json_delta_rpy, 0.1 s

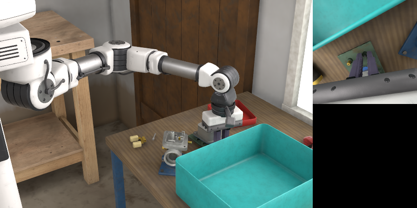R 740 -150 30, -1 0 -100, -98 21 1, 12. Base. Camera 25 -997 758, 44 76 -47, 86 -52 -3

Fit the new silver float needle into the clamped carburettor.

{"arm": {"grip": 0.08}}
